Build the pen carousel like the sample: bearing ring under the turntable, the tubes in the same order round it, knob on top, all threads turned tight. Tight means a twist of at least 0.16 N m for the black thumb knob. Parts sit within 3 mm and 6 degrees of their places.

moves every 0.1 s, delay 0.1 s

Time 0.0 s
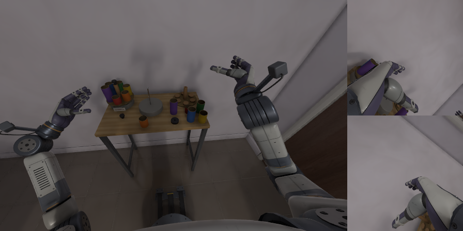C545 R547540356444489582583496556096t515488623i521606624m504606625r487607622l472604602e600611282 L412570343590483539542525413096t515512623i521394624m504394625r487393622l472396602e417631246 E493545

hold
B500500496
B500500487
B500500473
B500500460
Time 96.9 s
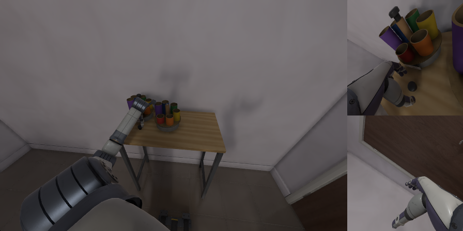C537 R626543279522489597597496477096t515488623i521606624m504606625r487607622l472604602e607614190 L440631404500600500569500428068t515495624i524412625m507412625r490460566l479461560e423614316 E541537

L500519500t500495500i500506500m500505500
L499517500t500495500i500504500m500505500
L499510500t500499500i500501500m500501500
L500503500t500495500i500503500m500503500r500500499l500500499
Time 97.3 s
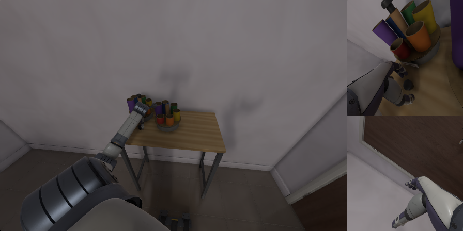C537 R626543279522489597597496477096t515488623i521606624m504606625r487607622l472604602e607614190 L440638404500600500569500428055t515489624i524419625m507418625r490460566l479461560e424617314 E541537

Lt500498500i500501500r500500501l500499500
Lt500495500i500503500m500503500r500499500
Lt499500500i500499500m500501500r500500501l500500501
Li500499500
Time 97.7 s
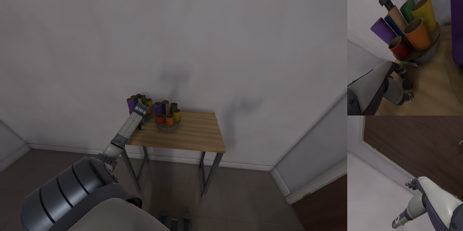C537 R626543279522489597597496477096t515488623i521606624m504606625r487607622l472604602e607614190 L440639404500600500569500428048t515484624i524422625m507421625r490460566l478461560e424617314 E541537

Li500499500m500499500
Lt500501500
Lt500495500i500505500m500505500
hold
Lt500495500i500505500m500505500
Lt500496500i500505500m500505500
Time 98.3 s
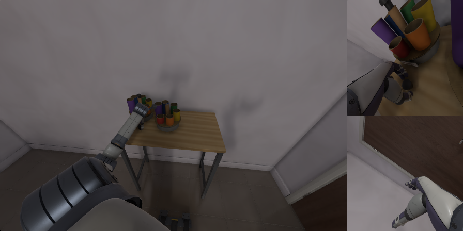C537 R626543279522489597597496477096t515488623i521606624m504606625r487607622l472604602e607614190 L440639404500600500569500428043t515482624i524424625m507425625r490460566l478461560e424617314 E541537

Lt500496500i500505500m500505500
Lt500496500i500504500m500505500
Lt500496500i500504500m500505500
Lt500496500i500504500m500505500
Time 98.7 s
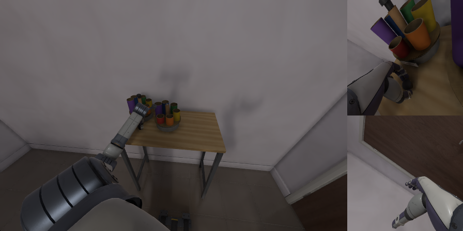C537 R626543279522489597597496477096t515488623i521606624m504606625r487607622l472604602e607614190 L440639404500600500569500428031t515477624i524431625m507431625r490460566l478461560e424617314 E541537

Lt500495500i500504500m500505500
Lt500500499i500505500m500500499
Lt500498499i499500500m500502499
Lt500492498i500501499m500504498r500500499l501500499
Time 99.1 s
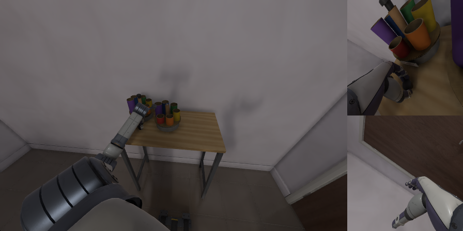C537 R626543279522489597597496477096t515488623i521606624m504606625r487607622l472604602e607614190 L440639404500600500569500428028t515477625i524435626m507433625r490460566l478461560e424617314 E541537

Lt501486498i499503499m500506499r500500497l501500497
Lt501485497i500506499m499507498
Lm499508498r500500497l501500497
Lr500500497l501500497
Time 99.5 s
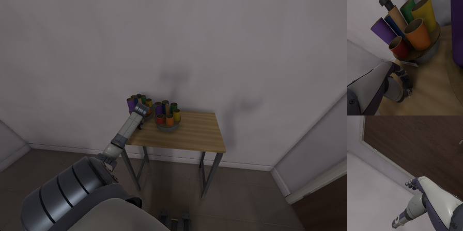C537 R626543279522489597597496477096t515488623i521606624m504606625r487607622l472604602e607614190 L440639404500600500569500428025t515474624i524434625m506434626r490460564l479461557e424617314 E541537

Li499506498m500508497r500500497
Lt501486497r500500497l500500498
Lm500508497r500500497l500500498
Ll500500498
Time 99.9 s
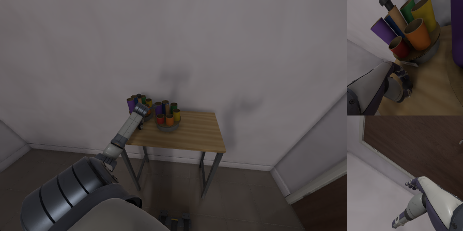C537 R626543279522489597597496477096t515488623i521606624m504606625r487607622l472604602e607614190 L440639404500600500569500428025t515474624i524435625m506434626r491460560l479461554e424617314 E541537

Lt501485496r500499498l500499498
L500499500
L500491500
L500480501i499506498r499499499l500499499
L500466501
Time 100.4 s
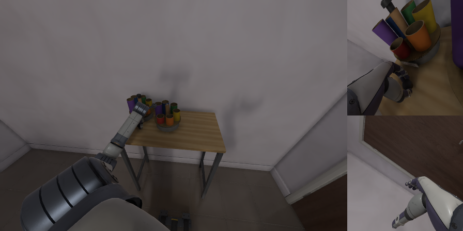C537 R626543279522489597597496477096t515488623i521606624m504606625r487607622l472604602e607614190 L440636404500600500569500428025t515474624i524434625m506434626r491460558l479460552e424616314 E541537

L501455500
L505448501r500499499l500499499e499480522
L510450502e502477525
L515459503500499500500
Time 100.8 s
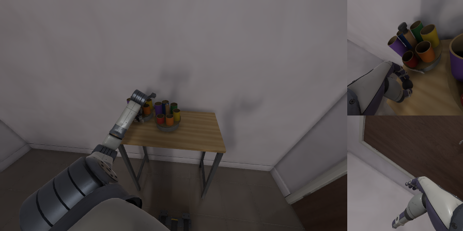C537 R626543279522489597597496477096t515488623i521606624m504606625r487607622l472604602e607614190 L441617404500600500569500428025t515474624i524435625m506434626r490458556l478458551e424610321 E541537

L517472503r500498499
L520476505500499500500e503478519
L523477506500499500500e483457520
L530478506500498500500e481445523
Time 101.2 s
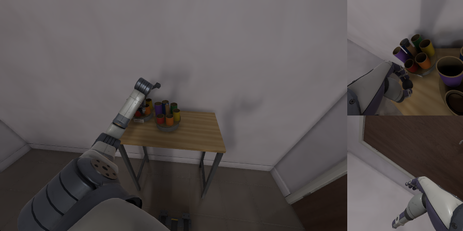C537 R626543279522489597597496477096t515488623i521606624m504606625r487607622l472604602e607614190 L449604406500600500570501429025t515474624i524435625m506434626r490457556l478458551e426602330 E541537

L535481506500497499500e494446524
L539482508500497499500e506452523
L539482509500498499500e515457522
L540482509500498499500e521462520
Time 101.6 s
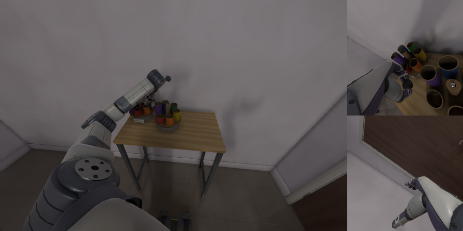C537 R626543279522489597597496477096t515488623i521606624m504606625r487607622l472604602e607614190 L465596409499600500573501432025t515474624i524435625m506434626r490457555l478458551e423580340 E541537

L543483509500497499500e529466519
L540487508e530471516
L528495506500499500500e523485510
L515503503500499500500e512496504
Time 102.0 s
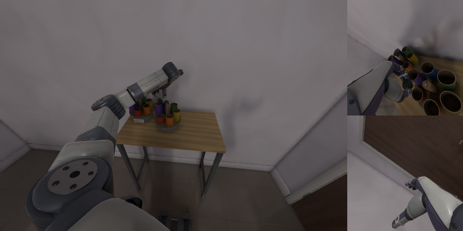C537 R626543279522489597597496477096t515488623i521606624m504606625r487607622l472604602e607614190 L481589412500600500575500434025t515474624i524435625m506434626r490457555l478458551e434565348 E541537

hold
L501501500
hold
hold
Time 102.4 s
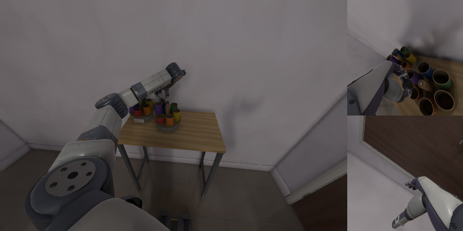C537 R626543279522489597597496477096t515488623i521606624m504606625r487607622l472604602e607614190 L484590413500600500576500435025t515474624i524435625m506434626r490457555l478458551e438564349 E541537

hold
hold
hold
hold
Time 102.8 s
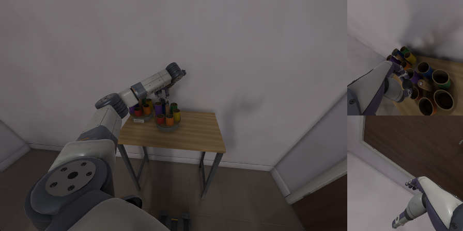C537 R626543279522489597597496477096t515488623i521606624m504606625r487607622l472604602e607614190 L484590413500600500576500435025t515474624i524435625m506434626r490457555l478458551e438564349 E541537

hold
L506500506t500485496
L512500512
L514503512
L512505510
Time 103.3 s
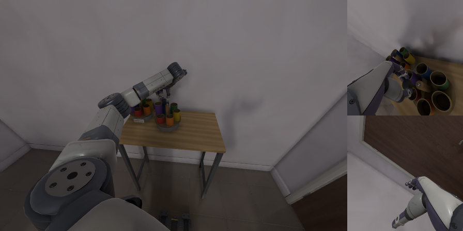C537 R626543279522489597597496477096t515488623i521606624m504606625r487607622l472604602e607614190 L486590415500600500576500435025t515474624i524435625m506434626r490457555l478458551e442564350 E541537

L506504506
L502501502
hold
hold
